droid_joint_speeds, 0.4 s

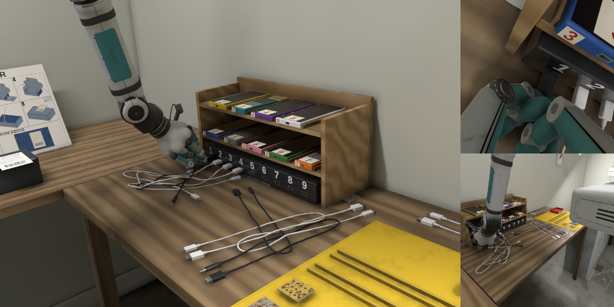R joints -34 67 95 47 -27 90, 650 294 19, 67 4 -74, -19 -95 -23, 3, tips 0 -3 139, -21 8 90, 5 12 149, 12 3 116, 11 -9 115. Torso joints 808. Base. Camera 159 -779 459, 45 82 -34, 86 -50 -7

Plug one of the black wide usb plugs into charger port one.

[0.00, 0.00, 0.00, 0.00, 0.00, 0.00, 0.95, 0.000, -0.019, 0.007, 0.000, 0.000, 0.000, 0.011, 0.003, 0.002, 0.000, 0.000, 0.000, 0.000, 0.000, 0.000, 0.000, -0.001, 0.000, 0.001]
